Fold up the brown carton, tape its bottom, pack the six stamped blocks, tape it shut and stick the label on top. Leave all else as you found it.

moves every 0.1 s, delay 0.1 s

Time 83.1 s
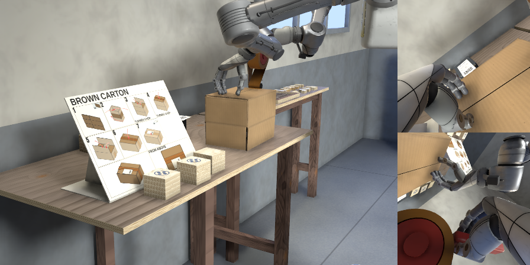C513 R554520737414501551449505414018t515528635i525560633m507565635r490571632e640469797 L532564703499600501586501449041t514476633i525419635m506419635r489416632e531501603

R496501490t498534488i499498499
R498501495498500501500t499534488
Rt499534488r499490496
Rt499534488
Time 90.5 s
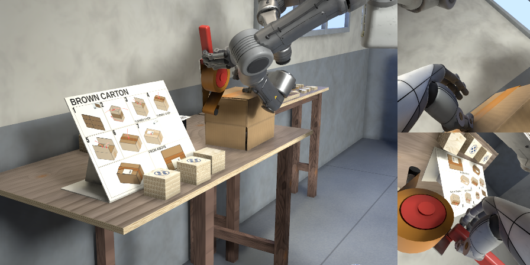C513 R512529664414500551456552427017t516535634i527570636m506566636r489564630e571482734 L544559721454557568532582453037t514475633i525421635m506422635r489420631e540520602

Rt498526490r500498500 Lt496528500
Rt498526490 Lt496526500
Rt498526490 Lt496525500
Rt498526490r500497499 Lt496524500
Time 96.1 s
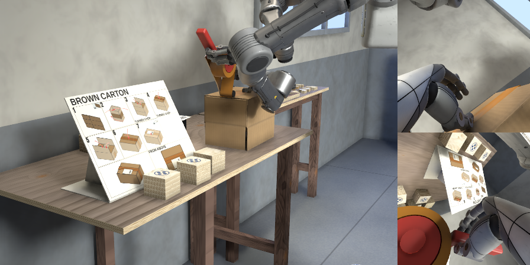C513 R515527670415500552455549426018t515529635i525560634m507565635r490570631e574481741 L544559721454557568532582453037t515474633i525421635m506422635r489420631e540520603

R501499502510500494500t499532488r499491496
R501498501512500492500t499531489i499494498 Lt496526500
R502497500512500492500t499530489i499493498
R502496497512500492500t499529490i499491497m500490496r500494498e494482487 Lt496525500
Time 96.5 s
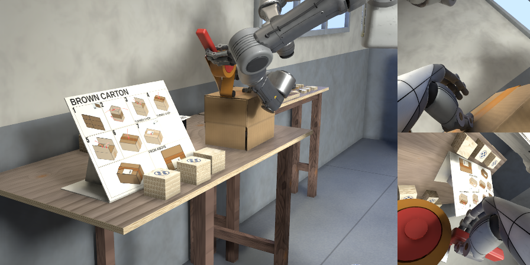C513 R515526670414500552460564434017t515532634i525563634m506566635r489568630e572476738 L544559721454557568532582453037t515474633i525421635m506422635r489420631e540520603

R501495494513500492500t498528490i499489496e493480483 Lt496524500
R497497488512500493500t498527490i499487495e491485477
R494500482509500494500t498526490e491493474 Lt496523500
R492503481506500496500t498525490i498484494e492499475 Lt496523500
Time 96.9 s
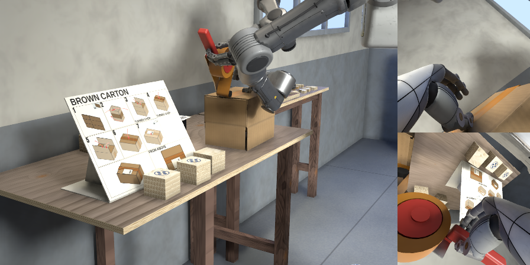C513 R515526667414500551468578447016t516534634i525567635m507566635r489565629e569469731 L544560721454557568532582453036t515474633i525421635m506422635r489420631e540520602

R493508484t498525490m499489495e495505480 Lt496522500
R495511488t498525491e497509486
R496508492t498525491e498507490 Lt497521500
R498505496t498525491e499505495 Lt497520500
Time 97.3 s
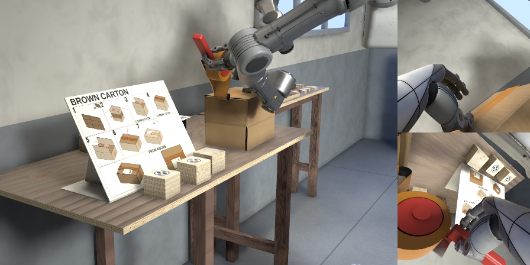C513 R511529660414500552470582451016t516534634i525567635m506566635r489565629e567470722 L544559721454558568533582453037t515475632i525421635m506422635r489420631e540520603

Rt498525491e500502499
Rt498525491 Lt497519500
Rt498525491 Lt497518500
Rt497525491
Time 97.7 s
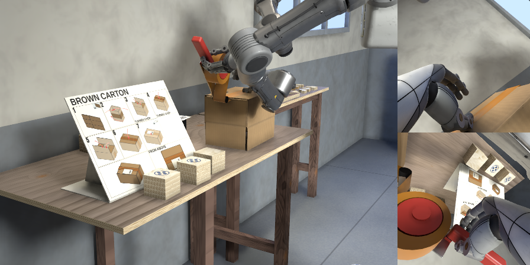C513 R511530659414500551470582451016t516534634i525567635m506566635r489565629e567471721 L544559722454558567533581452037t515475632i525421635m506422635r489420631e540520603

Rt497525491 Lt497517500
Rt497525491 Lt497517500
Rt497525491 Lt497516500
Rt497525491
Rt497525491
Rt497525491 Lt497515500
Rt497525491
Rt497525491
Rt497525491
Rt497525491 Lt497515501
Rt497525491
Rt497525491 Lt498514501
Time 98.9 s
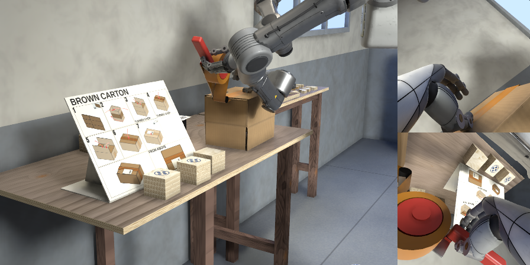C513 R511530659414500551471582451016t516534634i525567635m506566635r489565629e567472721 L544560721454558567533581452036t515474631i525421635m506422635r489420631e540520603

Rt497525491
Rt497525491 Lt497515501
R501499501t497525491 Lt497516502
R503500504t497525491
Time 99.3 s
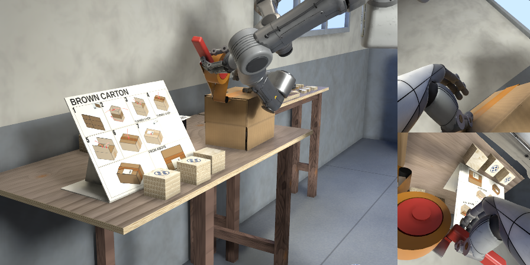C513 R510530659414500551471582451016t516534634i525567635m506566635r489565629e567472721 L544560721454558567533581452035t515473631i525421635m506422635r489420631e540520603

R505501508t496525491
R508502510504500498500t496525491 Lt497517502
R509501509507500496500t496525491
R507500505510501494500t496525491i498483494 Lt497518503
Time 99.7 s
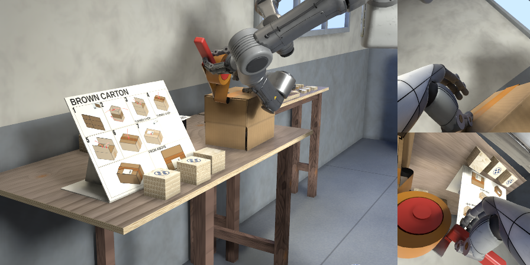C513 R513531662414500551472584453016t516534634i525568635m506565635r489564629e567471723 L544560721454558568533582453035t515473631i525421635m506422635r489420631e540520603

R504500501512501493500t496525491 Lt497519503
R503501499512500493500t496525491i498480493r500502502
R503502500511500494500t496524491i498481493m500491496 Lt496521502
R503505501508501495500t495524491r500501501
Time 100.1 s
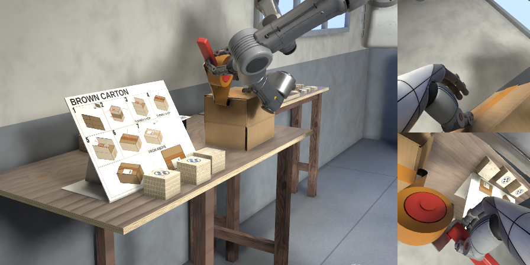C513 R514532662414500551479591465017t516534634i524571636m506565635r489564630e566469719 L544560721454557568533582453035t515472633i525421635m506422635r489420631e540520603

R503508501t495524491r499499500e499501492 Lt496522501
R502510502503500498500t495523492i500479493e499503494 Lt496523501
R501510502t495523492r500499500
R501509502t494523492r500499500 Lt496524501
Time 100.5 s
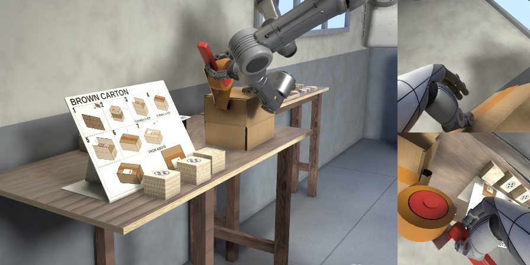C513 R514536662414500552481593470018t516535634i523572636m506565635r488564630e566469716 L544560721454557568533582453035t515473633i525421635m506422635r489420631e540520603

R502506502502500498500t494523492 Lt496525501
R502503502t494523491r500499500 Lt496526501
Rt494523491r500499500
Rt494523492r500499500 Lt496527500
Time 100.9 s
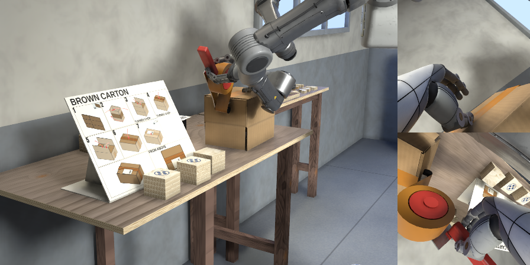C513 R514538662414500551482593469018t516535634i523572636m506565635r489563630e566471716 L544559721454557568533582453036t515473634i525421635m506422635r489420631e540520603

Rt494523492r500499500
Rt494523492r500499500 Lt496527500
Rt494523492r500499500 Lt495528500e510519489
Rt494523492r500499500 Le522536478
Rt494523491r500499500 L502507500t495528500e531544475
Rt494523492r500499500 Le536544477
